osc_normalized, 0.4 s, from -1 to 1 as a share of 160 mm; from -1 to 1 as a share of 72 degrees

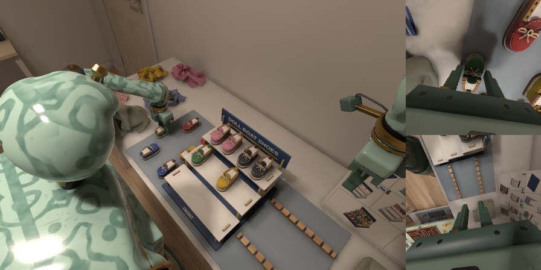R 504 -311 410, 0 0 -100, 100 0 0, 23. L 461 374 43, 0 1 -100, 5 -100 -1, 50. Base. Camera 145 -281 799, 42 50 -76, 75 -66 -2

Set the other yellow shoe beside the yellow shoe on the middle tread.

[0.000, 0.000, 0.000, 0.000, 0.000, 0.000, 0.58, 0.000, 0.000, -0.012, 0.000, 0.000, 0.000, 0.20, 0.000, 0.000, 0.000]
